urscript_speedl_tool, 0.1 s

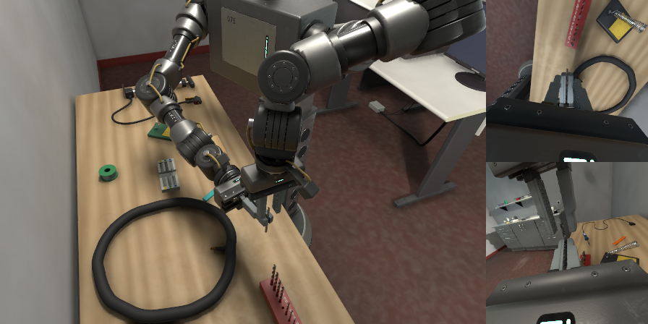R 57 555 424, 59 1 -81, -81 0 -59, 4. L 62 518 418, 0 100 0, -91 0 -41, 24. Base. Camera 762, 1 68 73, 100 -2 0

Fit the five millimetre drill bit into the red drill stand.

speedl(in_tool([0.000, 0.000, 0.000, 0.00, 0.00, 0.00]), a=5) # right
rq_move(254) # right
speedl(in_tool([0.003, -0.002, 0.004, -0.07, -0.04, 0.00]), a=5) # left
rq_move(254) # left
set_base([0.000, 0.000, 0.00])
